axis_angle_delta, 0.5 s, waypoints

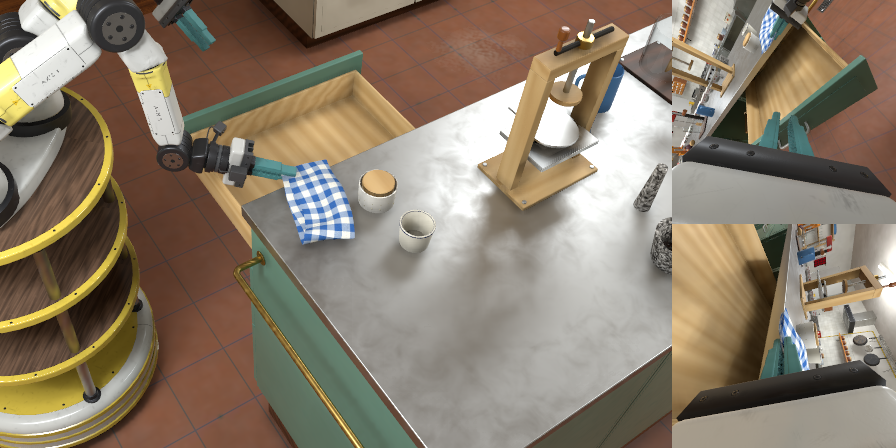R 666 166 861, 95 19 -24, 24 4 97, 5. L 375 487 930, 77 -36 -53, -60 -9 -80, 16. Camera 933 -1034 2163, -8 64 -77, 98 19 6

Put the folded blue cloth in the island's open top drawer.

right position: 2.5 -4.7 12.5; rotation: 0.90 0.38 -0.20 30.3; gripper: 0.0
left position: 0.0 0.0 0.0
